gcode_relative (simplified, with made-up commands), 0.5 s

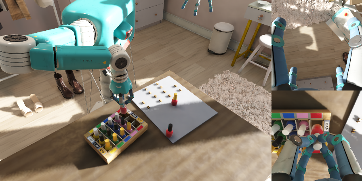R 281 -416 121, 1 0 -100, 94 33 1, 10, tips 0 -10 123, 11 0 122, 0 14 123, -12 0 123. L 476 193 302, 0 0 -100, 0 -100 0, 126, tips 0 73 123, 73 0 123, 0 -73 123, -73 0 123. Base. Camera 518 -907 692, -25 69 -68, 94 33 -1

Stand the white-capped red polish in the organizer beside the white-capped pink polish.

T1 G91 G1 X-2.1 Y-0.2 Z-7.7 A-0.8 B-0.8 C0.0 S0.0
